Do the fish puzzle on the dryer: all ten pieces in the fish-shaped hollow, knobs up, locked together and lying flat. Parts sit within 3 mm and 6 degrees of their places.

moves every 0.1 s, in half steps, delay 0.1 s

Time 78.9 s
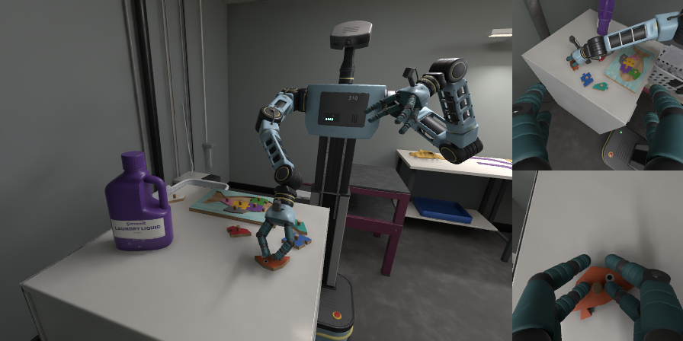C519 R514605387478576439406499534015t519485631i519516631m481516631r481483631e514531489 L597520433424564488477490597112t519566631i519434631m481434631r481566631e682545459

Rt500506500i500494500m500495500r500504500
Rt500506500i500494500m500499500r500499500
Ri500494500m500501500r500499500
Rt500502499i500497499m500496499r500504499
Rt500504497i500493496m500490496r500510497
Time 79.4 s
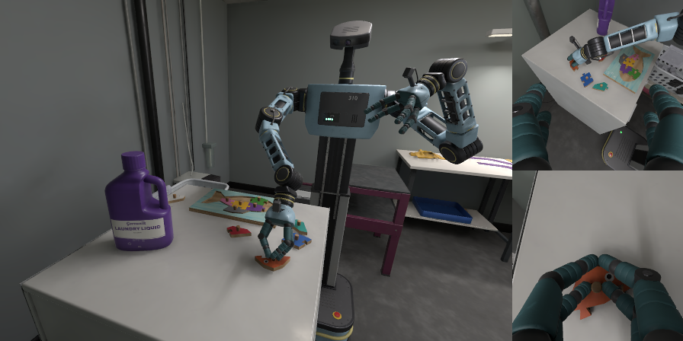C519 R514606387478576439406499534000t519494632i519508632m481513632r481484631e514531489 L597520433424564488477490597112t519566631i519434631m481434631r481566631e682545459

Rt500503498i500496497m500493498r500507498
Rm500494498
Rt500502499
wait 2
R501476504
R500454507
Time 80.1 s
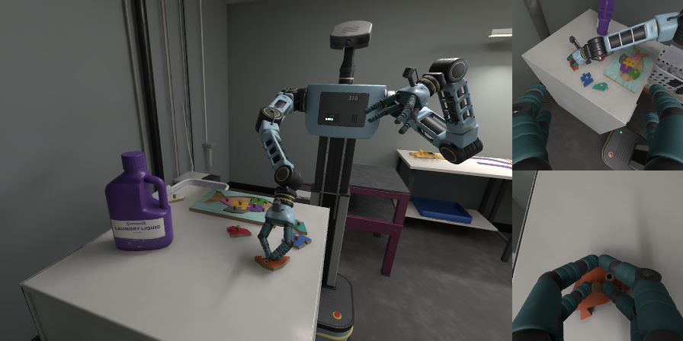C519 R514606387478576439406499534000t519494631i519507631m481512631r481486631e514531489 L597520433424564488477490597112t519566631i519434631m481434631r481566631e682545459

R500432524500490500500
R498426550500480500500
R500438576500468500500
R499458596500458500500e398448574
R503478608502452499500
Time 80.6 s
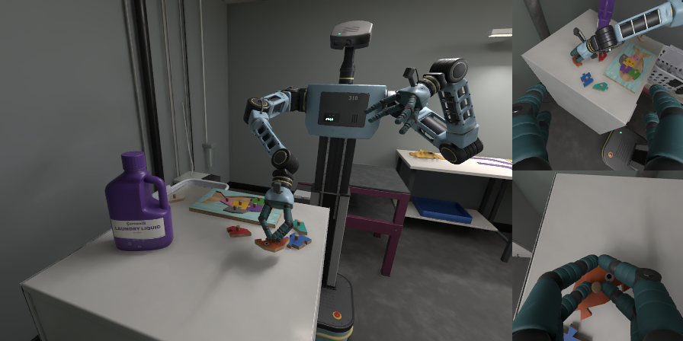C519 R515594394484575436403499523000t519494631i519507631m481512631r481486631e502522494 L597520433424564489477490597112t519566631i519434631m481434631r481566631e682545459

R503488613502450499500
R505494614502450499500
R505498614500450497500
R505500614500448497500
R505500614500448497500
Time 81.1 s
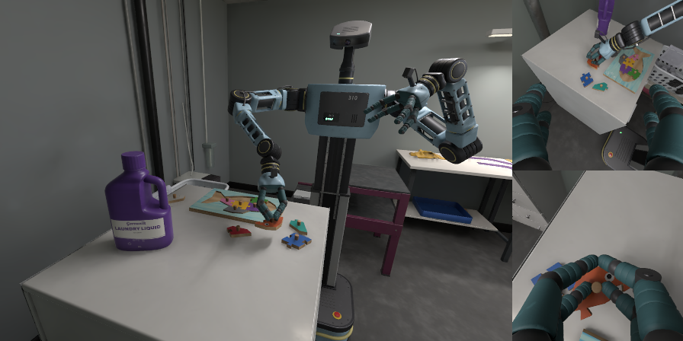C519 R515592416506575435401499489000t519494631i519507631m481512631r481486631e484516512 L597520433424564489477490597112t519566631i519434631m481434631r481566631e682545459

R505500614502448499500e460486589
R506500613500448500500e465494593
R505502611500448500500e471502594
R505502611500448500500
R505502611500450500500i500497499
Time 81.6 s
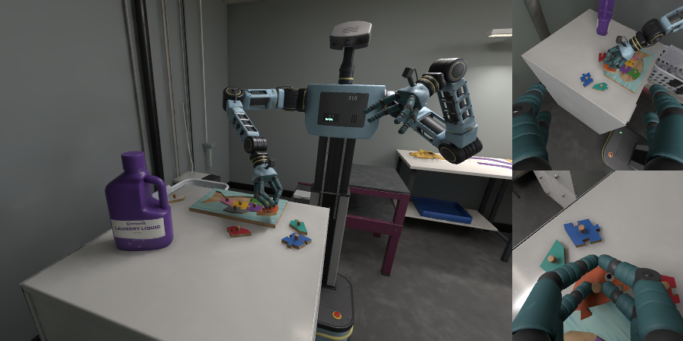C519 R516592438528576441410499456000t519494631i519507631m481512631r481486631e476513531 L597520434424564489477490597112t519566631i519434631m481434631r481566631e682545459

R507502610500450500500
R507506607499450498500
R505510601500452497500
R506522581500462497500
R503532557502474499500
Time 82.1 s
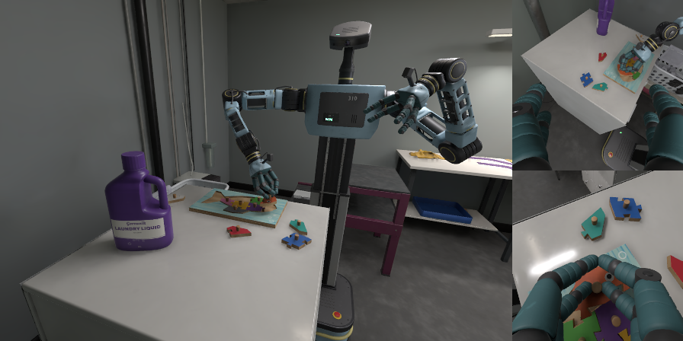C519 R517593459546575453430499429000t519494631i519508631m481512631r481486631e474516549 L597520434424564488477490597112t519566631i519434631m481434631r481566631e681546459

R502538530
R502536513
R502524506
hold
hold
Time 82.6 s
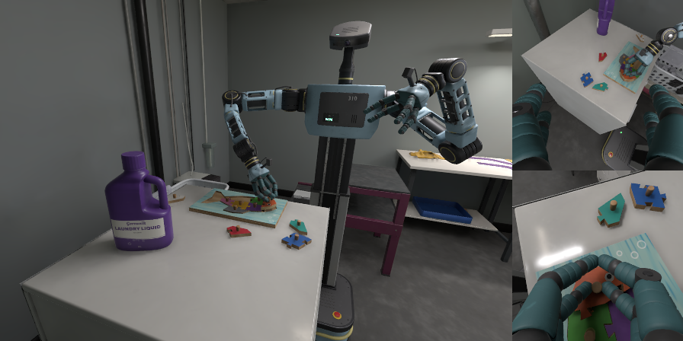C519 R517600465550575458436500423000t519494631i519508631m481512631r481486631e474518551 L597520433424564488477490597112t519566631i519434631m481434631r481566631e681546459

hold
hold
R501500502
hold
R503500500
R503498500498500501500
